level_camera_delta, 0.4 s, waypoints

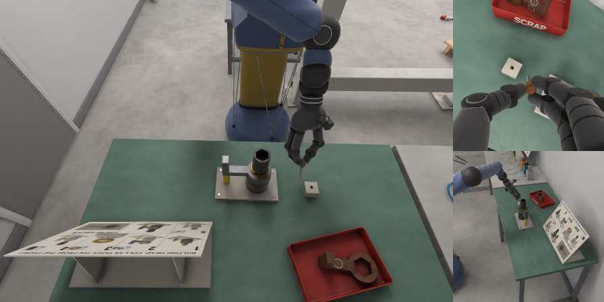R 234 637 397, 2 89 -46, -93 -16 -34, 3, tips 0 -14 176, 15 13 178, -15 10 178. Base. Camera 1634, -2 83 56, 100 2 0

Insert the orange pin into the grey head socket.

R463497535459502475497t500510495i500490496m500493497
